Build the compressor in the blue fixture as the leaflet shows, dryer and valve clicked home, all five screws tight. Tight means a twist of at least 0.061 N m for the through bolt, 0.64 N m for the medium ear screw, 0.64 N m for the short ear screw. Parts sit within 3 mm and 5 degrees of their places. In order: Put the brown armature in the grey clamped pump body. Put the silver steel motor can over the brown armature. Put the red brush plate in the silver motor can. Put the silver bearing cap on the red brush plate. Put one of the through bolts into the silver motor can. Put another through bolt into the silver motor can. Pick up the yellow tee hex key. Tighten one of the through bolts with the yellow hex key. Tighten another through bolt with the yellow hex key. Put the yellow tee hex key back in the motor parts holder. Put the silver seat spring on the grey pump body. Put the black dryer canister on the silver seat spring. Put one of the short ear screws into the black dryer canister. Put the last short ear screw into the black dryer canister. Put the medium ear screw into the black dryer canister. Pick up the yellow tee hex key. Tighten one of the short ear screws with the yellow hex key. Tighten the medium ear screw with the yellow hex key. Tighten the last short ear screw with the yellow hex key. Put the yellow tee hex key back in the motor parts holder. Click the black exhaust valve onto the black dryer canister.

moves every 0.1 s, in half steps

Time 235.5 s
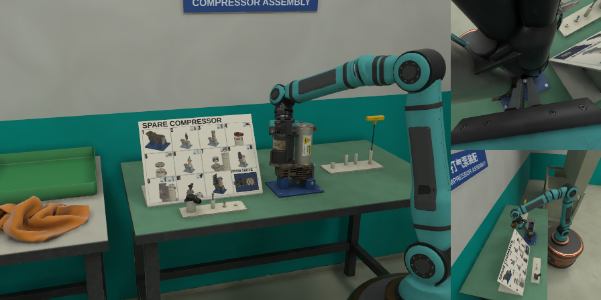C519 R558651662499582443400500501008

hold
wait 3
R503482510
R503464523
R501434536500498500500
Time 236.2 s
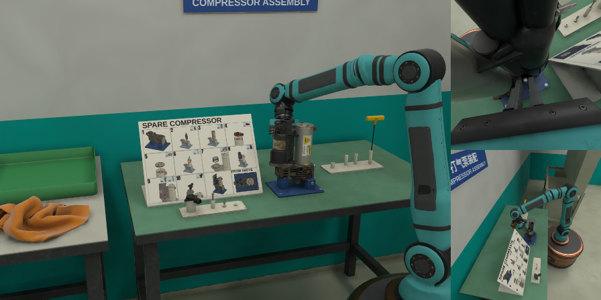C519 R558649663499582443400500501013

R496408546502494500500
R492384549506484501500
R485372548512470502506
R478374539522450503500
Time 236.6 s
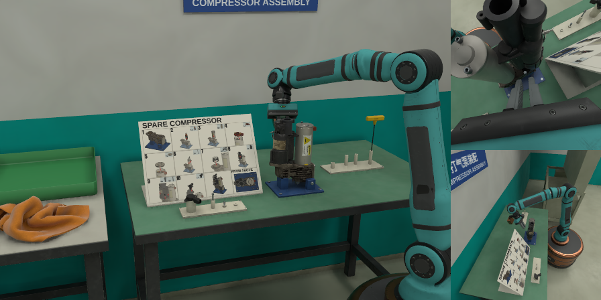C519 R557636670502583444400500497013

R469386523528432505500
R464410504533418510500
R460434488533410513500
R457460474531406519500
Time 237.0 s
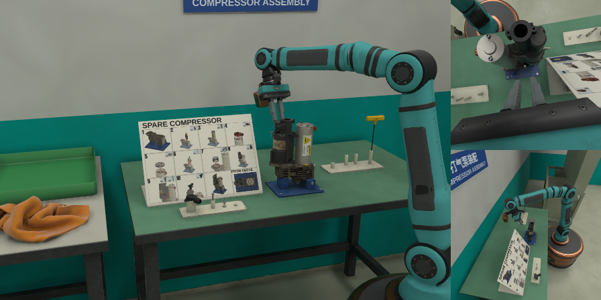C519 R552620673515590459407499463019

R456476464527404521500
R454490455523402523500
R453500448520402522500
R452510444515402522500
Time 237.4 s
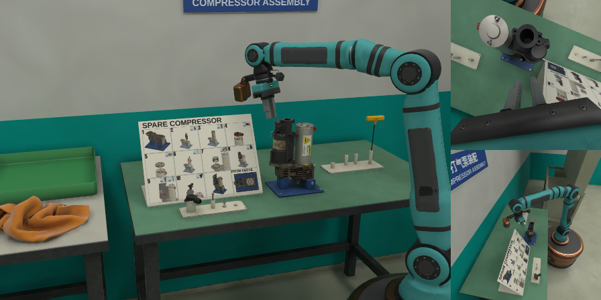C519 R545617668520596483437499422019

R452518438511402521500
R452524434505402520500
R453530429501400516500
R454536425500402510500
